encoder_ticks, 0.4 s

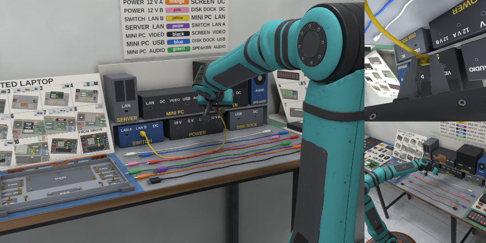R joints 7 -9 117 -56 34 71, 684 -176 133, 63 -54 -55, 65 76 -1, 14. Camera -426 499 415, 88 -42 -24, -44 -90 -4
2123,1941,3383,1408,2436,2857,14

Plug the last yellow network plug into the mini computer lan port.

2046,1915,3388,1549,2341,2649,0
